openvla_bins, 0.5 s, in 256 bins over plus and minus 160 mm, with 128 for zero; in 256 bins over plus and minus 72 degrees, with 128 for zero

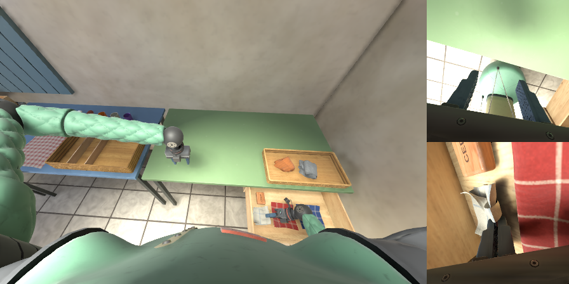R 349 473 908, -71 39 59, 70 47 53, 3. L -168 106 756, 0 61 79, 100 1 0, 58. Base. Head 0 52. Camera 1665, 0 -61 -79

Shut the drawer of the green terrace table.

125 125 125 128 128 127 56 128 128 128 128 128 128 135 128 128 128 128 128
